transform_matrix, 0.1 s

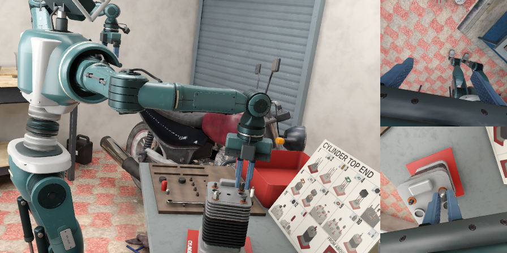R 289 -659 205, 0 0 -100, 73 -68 1, 13. L 356 348 371, 0 0 -100, 0 -100 0, 110. Base. Camera -396 -1345 592, 57 78 -26, 82 -56 12
right matrix: 0.682 0.731 0.005 0.289 0.731 -0.682 -0.003 -0.659 0.001 0.005 -1.000 0.205; gripper: 0.013
left matrix: 1.000 0.002 0.000 0.356 0.002 -1.000 0.000 0.348 0.000 0.000 -1.000 0.371; gripper: 0.110
base: 0.000 0.000 0.000

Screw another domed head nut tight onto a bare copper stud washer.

right matrix: 0.268 0.963 0.005 0.292 0.963 -0.268 0.000 -0.661 0.001 0.005 -1.000 0.205; gripper: 0.027
